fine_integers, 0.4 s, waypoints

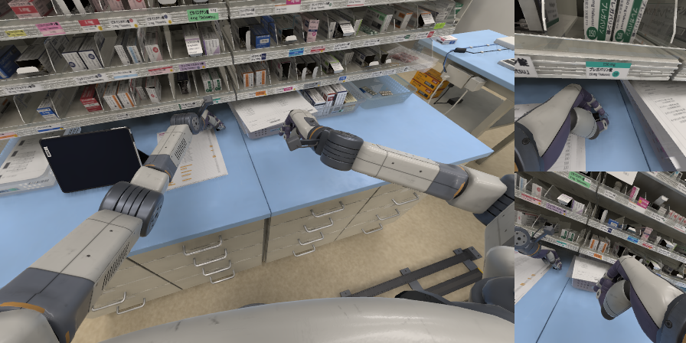R 582 -154 950, 48 34 -81, 87 -4 50, 0, tips 21 44 80, 17 46 124, 6 43 75, -10 41 66, -22 39 60. L 815 41 813, 23 -64 -74, -94 -33 0, 1, tips 16 -35 123, 17 -58 124, 7 -44 65, -10 -42 58, -22 -41 53. Camera 124 -11 1365, 61 -9 -79, -14 -99 0
58168,-15398,94997,19825,20864,9196,0,2091,4424,8012,1742,4643,12406,600,4322,7454,-955,4060,6618,-2233,3851,5988,81532,4101,81263,21171,-14953,8267,73,1627,-3522,12325,1667,-5797,12427,660,-4394,6512,-993,-4206,5796,-2201,-4141,5255

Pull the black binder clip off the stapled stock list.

57940,-16273,95096,19831,20865,9184,0,2142,4390,8058,1696,4737,12474,626,4376,7494,-997,4026,6672,-2192,3857,6036,81563,4081,81113,21178,-14949,8260,0,1532,-3667,12357,1681,-5633,12379,657,-4397,6961,-995,-4108,6190,-2137,-4044,5601
